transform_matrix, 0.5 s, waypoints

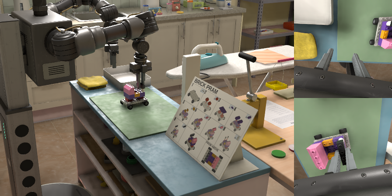R 535 -44 124, 0 0 -100, 100 1 0, 14. L 466 146 193, 0 0 -100, -25 -97 0, 51. Base. Camera -427 -1751 842, 47 80 -38, 86 -51 0
right matrix: -0.013 1.000 -0.003 0.535 1.000 0.013 0.002 -0.044 0.002 -0.003 -1.000 0.124; gripper: 0.014
left matrix: 0.968 -0.249 0.002 0.466 -0.249 -0.968 -0.005 0.146 0.003 0.004 -1.000 0.193; gripper: 0.051
base: 0.000 0.000 0.000

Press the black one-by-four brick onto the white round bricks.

right matrix: -0.022 1.000 -0.004 0.535 1.000 0.022 0.000 -0.044 0.000 -0.004 -1.000 0.124; gripper: 0.054
left matrix: 0.969 -0.248 -0.005 0.467 -0.248 -0.969 -0.001 0.145 -0.004 0.002 -1.000 0.193
